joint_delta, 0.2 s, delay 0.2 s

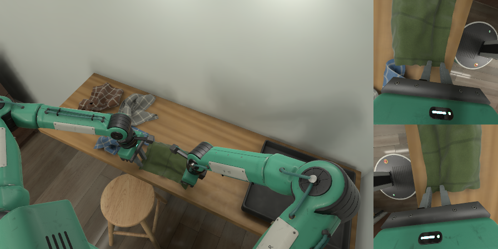R joints 119 16 -132 110 -65 39 157, 505 -10 31, -1 25 -97, 100 10 2, 22. L joints 94 54 -102 121 92 -67 -20, 492 184 30, 2 -25 -97, -100 -8 0, 22. Torso joints 581. Base. Camera 133 -191 927, 53 26 -80, 44 -90 0

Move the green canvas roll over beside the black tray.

R485511524441536549438514 L506484518445532481457514 B500500500
